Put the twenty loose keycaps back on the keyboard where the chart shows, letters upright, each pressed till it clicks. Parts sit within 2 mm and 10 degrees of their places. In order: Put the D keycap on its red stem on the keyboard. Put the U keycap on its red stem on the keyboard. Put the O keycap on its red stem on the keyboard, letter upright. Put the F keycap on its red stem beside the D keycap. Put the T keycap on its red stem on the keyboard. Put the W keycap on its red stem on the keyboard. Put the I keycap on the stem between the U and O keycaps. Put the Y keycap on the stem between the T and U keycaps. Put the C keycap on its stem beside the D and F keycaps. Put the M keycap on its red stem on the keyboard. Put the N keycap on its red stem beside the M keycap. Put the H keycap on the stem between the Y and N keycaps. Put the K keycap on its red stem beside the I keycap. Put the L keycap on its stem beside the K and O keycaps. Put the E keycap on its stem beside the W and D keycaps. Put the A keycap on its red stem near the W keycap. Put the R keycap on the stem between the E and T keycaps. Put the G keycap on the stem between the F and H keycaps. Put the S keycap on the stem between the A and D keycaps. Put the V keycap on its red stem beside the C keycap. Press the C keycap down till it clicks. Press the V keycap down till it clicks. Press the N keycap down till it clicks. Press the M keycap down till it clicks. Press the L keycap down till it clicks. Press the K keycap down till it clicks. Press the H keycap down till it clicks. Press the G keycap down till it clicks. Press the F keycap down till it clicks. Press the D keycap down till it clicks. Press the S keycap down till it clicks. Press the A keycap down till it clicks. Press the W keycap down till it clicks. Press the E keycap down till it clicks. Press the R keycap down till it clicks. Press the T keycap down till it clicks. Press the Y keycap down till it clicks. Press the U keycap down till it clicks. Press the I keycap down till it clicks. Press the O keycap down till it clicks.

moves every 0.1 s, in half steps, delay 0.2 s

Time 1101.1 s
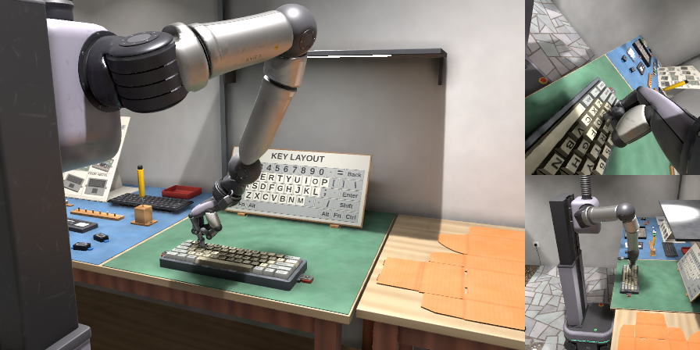C513 R467595492500600500408500539000t518537568i514542605m505537563r492534555e514486465

R500522498
R502520498
R504506499i499504501
R502494498
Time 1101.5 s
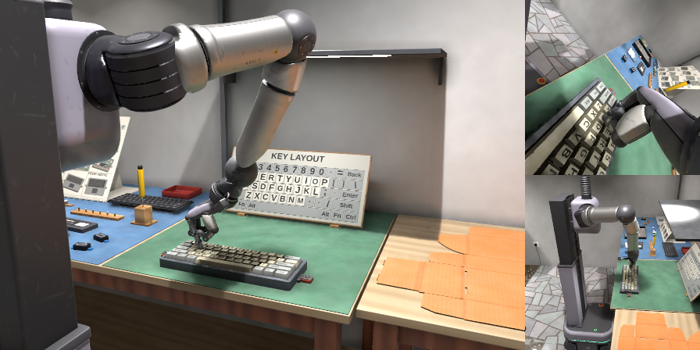C513 R466597493499600500408499539000t518537568i515537603m505537563r492534555e514488465

R487488504
R470490511
R467498513i500498500
R479512507
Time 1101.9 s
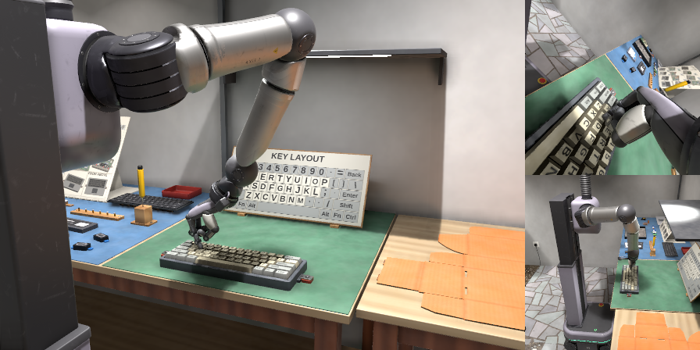C513 R466596492500600500408500539000t518537568i514541604m505537563r492534555e514487465

R491522503
R498526500i500501500
R500522500i500501501
R502522498i499504501
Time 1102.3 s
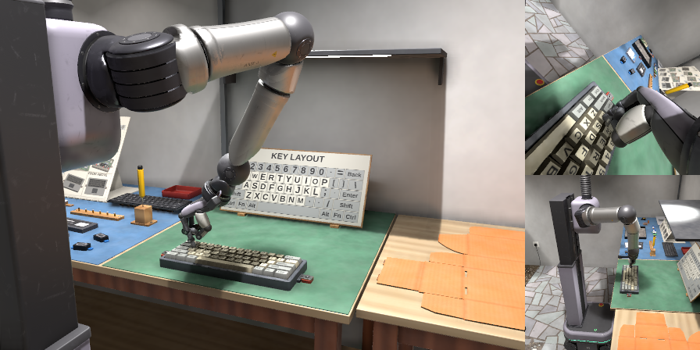C513 R462597494499600500408499539000t518537568i515538604m505537563r492534555e513489466

hold
Ri499504501
Ri499505502
Ri499506502
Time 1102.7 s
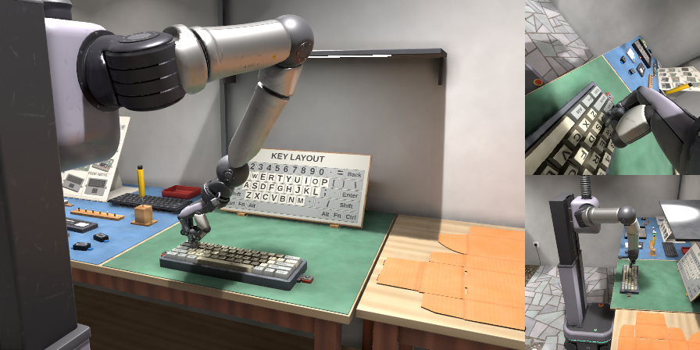C513 R461597494499600500408499539000t518536568i515535603m505537563r492534555e513490467

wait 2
R505504497i499507503
R506492499i499508503e503486492
R523488510e492472501
R535490520i498508502e480468513
R533498520i500501500
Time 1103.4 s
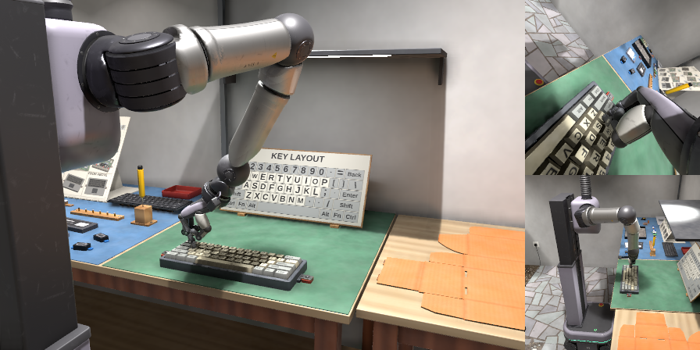C513 R462597494500600500408500539000t518537568i515539604m505537563r492534555e513489466

R518510513i500498499
R505522505i500497499
R502526500i500501500
R500522498i500502501
